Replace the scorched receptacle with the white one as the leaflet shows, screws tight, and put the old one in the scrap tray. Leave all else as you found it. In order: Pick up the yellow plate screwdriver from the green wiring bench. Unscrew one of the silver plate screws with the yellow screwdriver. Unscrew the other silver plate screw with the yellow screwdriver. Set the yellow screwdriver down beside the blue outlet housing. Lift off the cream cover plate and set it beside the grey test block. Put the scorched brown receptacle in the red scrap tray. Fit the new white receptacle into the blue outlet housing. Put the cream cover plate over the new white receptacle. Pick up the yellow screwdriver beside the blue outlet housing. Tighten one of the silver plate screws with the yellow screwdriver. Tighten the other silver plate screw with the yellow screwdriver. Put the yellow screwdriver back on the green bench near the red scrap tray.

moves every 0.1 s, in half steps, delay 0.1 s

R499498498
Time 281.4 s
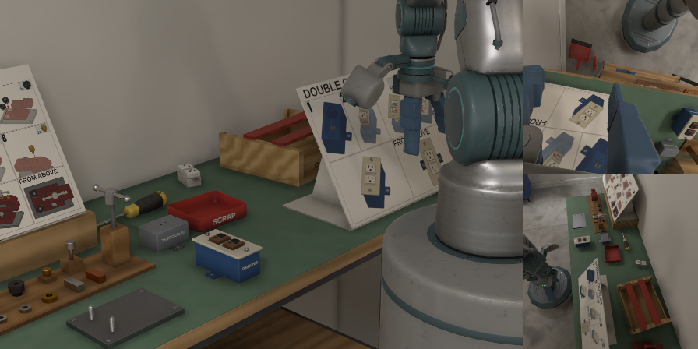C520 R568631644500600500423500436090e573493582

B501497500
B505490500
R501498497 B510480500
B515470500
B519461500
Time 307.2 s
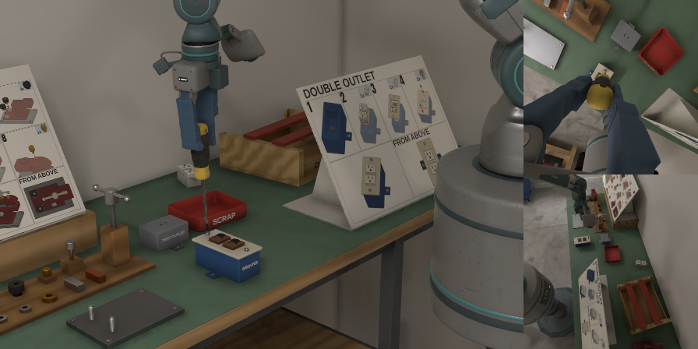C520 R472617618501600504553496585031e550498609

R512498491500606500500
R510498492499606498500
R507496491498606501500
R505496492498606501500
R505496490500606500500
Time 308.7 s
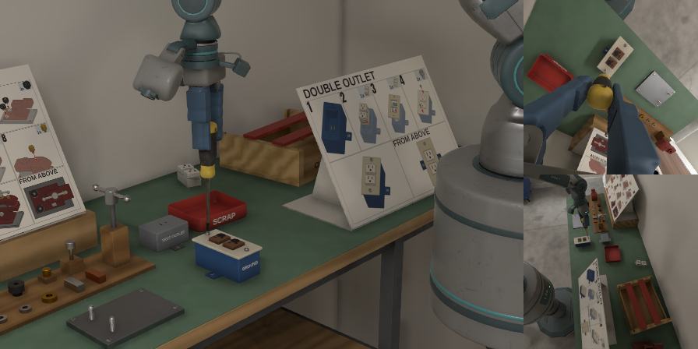C520 R471617613500600496454496411031e550498609

R493496505500606500500
R496496506500606500500
R497498510503606501500
R502498510503602501500
R502506506500582500500
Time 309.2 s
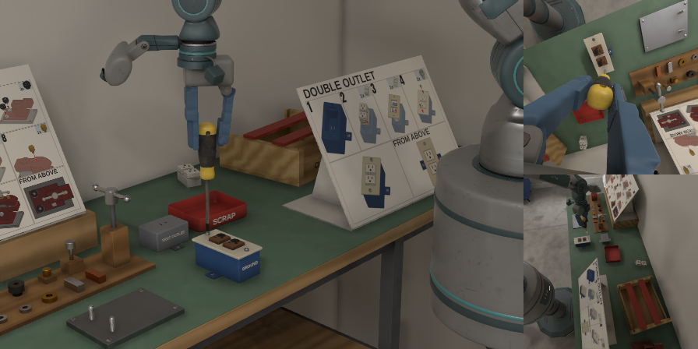C520 R469617615496600498400496492031e550498609

R503512503500546500500
R504510499502478499500
R504508492503416501500
R507508491503388501500
R508508493501382502500
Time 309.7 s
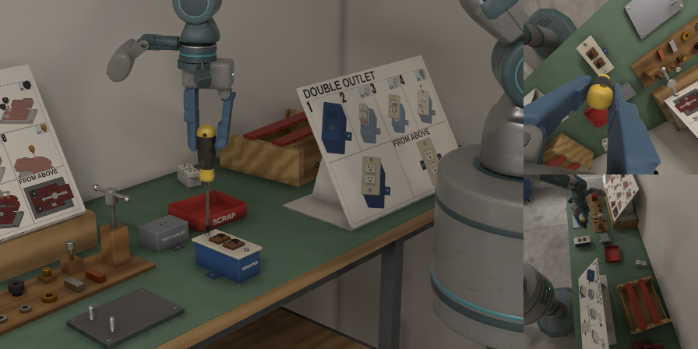C520 R469618614496600498400496502031e549498609

R511508494501382502500
R511508494501382502500
R511508496501382502500
R513508500501382502500
R513510502499382503500
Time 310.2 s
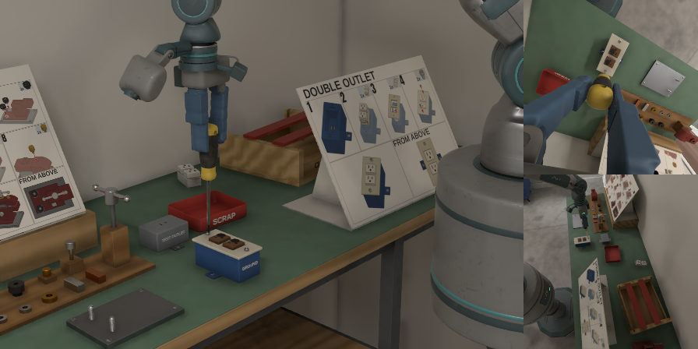C520 R471618613500600496453497412031e549499609

R512510504499382503500
R510510505499382503500
R510510505501384502500
R508510505501384502500
R507510508498382501500
